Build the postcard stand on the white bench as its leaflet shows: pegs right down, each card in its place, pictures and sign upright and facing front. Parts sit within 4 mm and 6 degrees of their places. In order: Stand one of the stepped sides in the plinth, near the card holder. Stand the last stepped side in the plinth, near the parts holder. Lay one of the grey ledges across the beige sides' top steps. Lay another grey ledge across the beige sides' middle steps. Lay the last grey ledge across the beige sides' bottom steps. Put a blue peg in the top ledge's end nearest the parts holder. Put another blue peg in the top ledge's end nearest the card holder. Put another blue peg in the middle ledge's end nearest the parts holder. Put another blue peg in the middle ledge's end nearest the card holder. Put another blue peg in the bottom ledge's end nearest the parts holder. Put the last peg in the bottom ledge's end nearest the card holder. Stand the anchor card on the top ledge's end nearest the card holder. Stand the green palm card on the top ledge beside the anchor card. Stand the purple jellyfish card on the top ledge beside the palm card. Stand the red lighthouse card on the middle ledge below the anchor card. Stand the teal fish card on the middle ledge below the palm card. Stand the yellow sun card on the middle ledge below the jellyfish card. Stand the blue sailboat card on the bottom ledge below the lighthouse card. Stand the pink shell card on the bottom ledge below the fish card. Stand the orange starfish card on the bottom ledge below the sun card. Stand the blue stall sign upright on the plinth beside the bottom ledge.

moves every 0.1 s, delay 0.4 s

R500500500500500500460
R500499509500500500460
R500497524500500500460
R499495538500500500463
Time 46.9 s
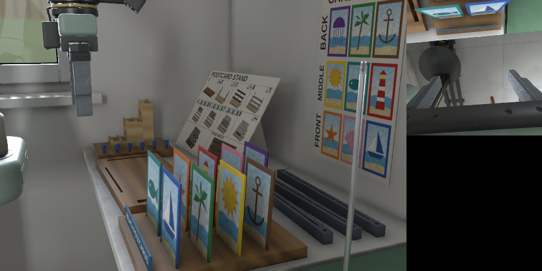C513 R461524396500600500536500407110e398428450

R499496548
R500497554
R500497556
R499498555
R499498555
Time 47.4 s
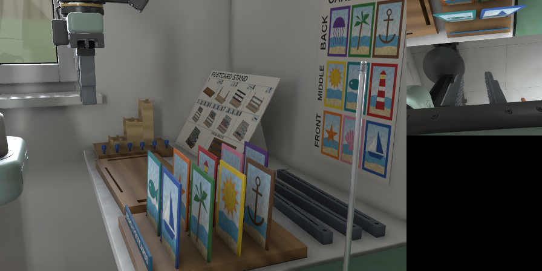C513 R460522411500600500536500407034e390426455

R500498555
R500499554
R500500555
R500500555
R500500555
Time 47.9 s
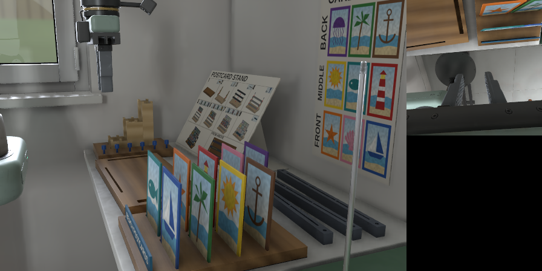C513 R460521442500600500536500407034e379425460

R499500555
R499501555
R500501555
R500501555
R500502555
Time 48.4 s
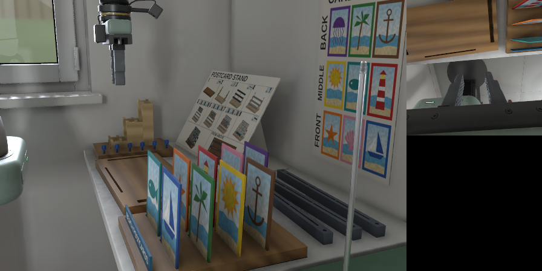C513 R459521472500600500536500407034e377425463

R500502555
R500503554500501500500
R499503554
R500504555501500500500
R500504555
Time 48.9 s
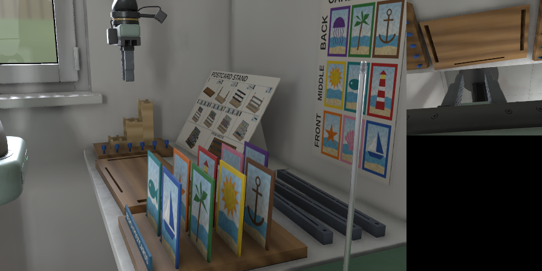C513 R459522503500600500536500407034e386425466

R500505554
R499506555
R499507555
R500508554
R500510553e528518528
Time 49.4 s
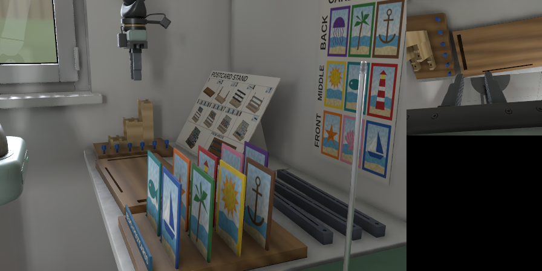C513 R458524533500600500535500406034e400429474

R500513550
R500516545
R500519532
R500520516
R500513505
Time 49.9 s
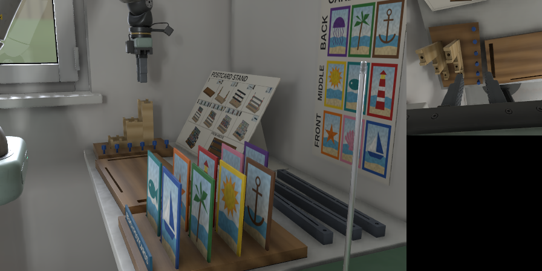C513 R458529563500600500535500406034e416438490

R500506501
R500501500
hold
hold
R500506500
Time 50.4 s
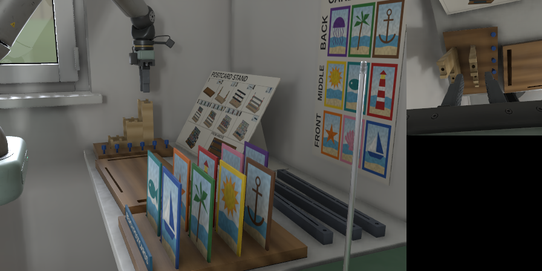C513 R457537572500600500535500406034e420443498

R501516500
R501523500
R500526500
R500527500
R500527501
R499524501
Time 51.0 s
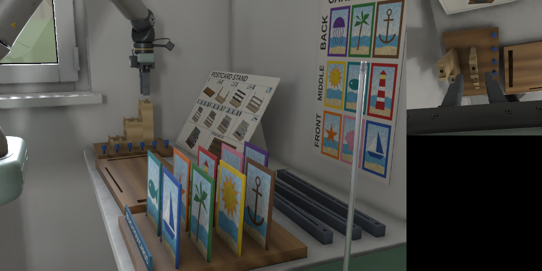C513 R458542572500600500535500406034e422445499

R499521500
R501514500
R501506500
hold
hold
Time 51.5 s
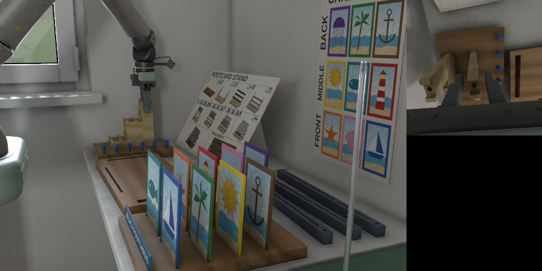C513 R457556573500600500535500406034e425450503

R500500500500500500466
hold
hold
hold
hold
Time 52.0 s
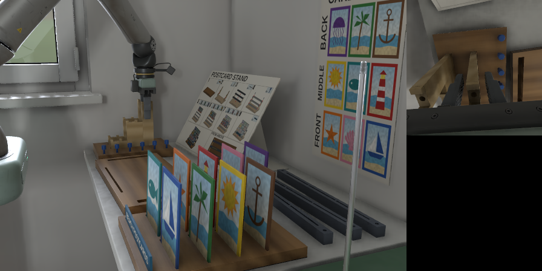C513 R458559573500600500535500406033e426450504

R500493500
R500482500
R502473494
R505471486
R509473474500499500500
R513477463
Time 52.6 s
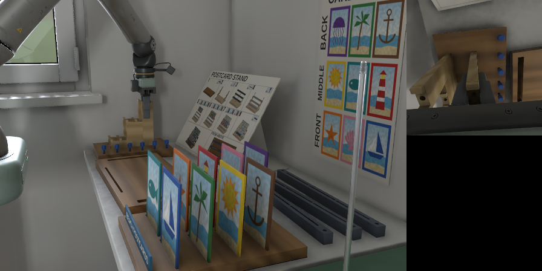C513 R458556573500600500535500406014e425449503

R515482455e494484468
R516486452
R518489451499499500500
R517492452
R517495452
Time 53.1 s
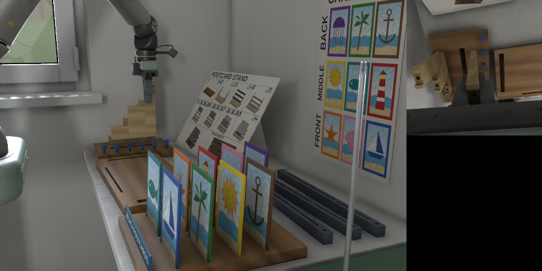C513 R462542559500600500536500407014e420440489

R517496451500499501500
R518497451
R518499451
R517500451
R517501451500499500500
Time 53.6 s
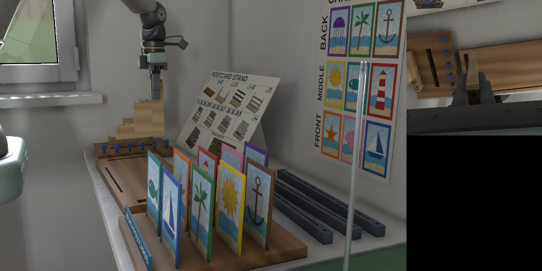C513 R472538532500600500537500407014e415434476

R517503451
R517504451499499500500
R518506451
R518507452
R517509452500499500500
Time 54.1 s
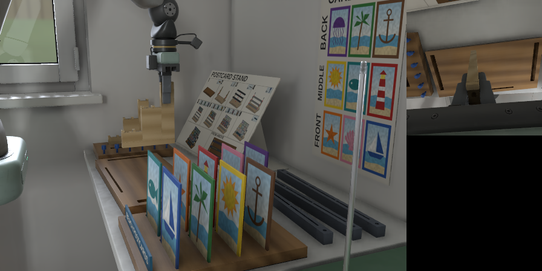C513 R482538505500600501538501408014e414433467

R516512452
R515515456
R514518461e515509483
R510519472
R505519485
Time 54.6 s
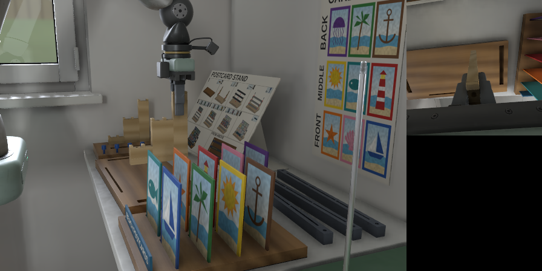C513 R492542478500600500540500408014e419435459

R502513496
R500506499
hold
hold
hold
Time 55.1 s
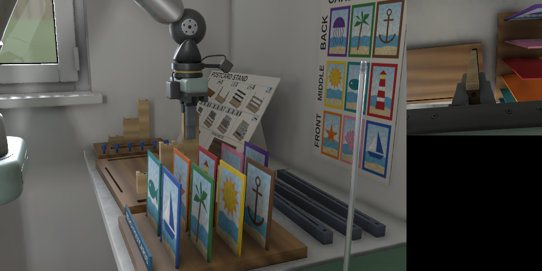C513 R498552463500600500540500408014e426439453

R500501500500499500500
R500503499
R499504499
R499503500
R500503500
R501504500
